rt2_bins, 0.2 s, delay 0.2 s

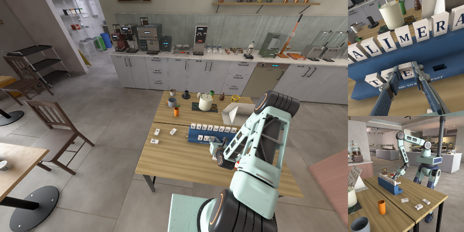R 529 -83 77, 85 2 -52, -1 -100 -6, 31. Base. Camera 0 146 821, 70 9 -71, 13 -99 0

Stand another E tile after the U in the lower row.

0 128 128 128 128 128 128 170 128 128 128
